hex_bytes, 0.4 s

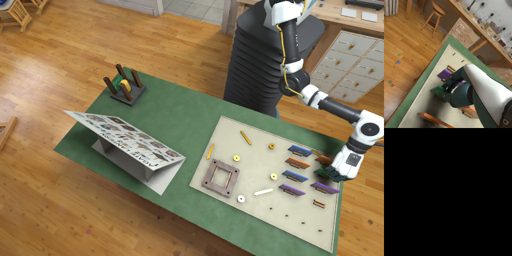R 531 756 188, 0 100 0, -43 0 -90, 0, tips 15 39 124, 24 54 126, 6 55 125, -10 40 63, -21 40 57. Base. Camera 823, -3 88 47, 100 4 0

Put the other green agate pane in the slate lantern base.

8028054E7800800800FFF8008008008008008008008008008017FF7D57FE7FB7DC800800800
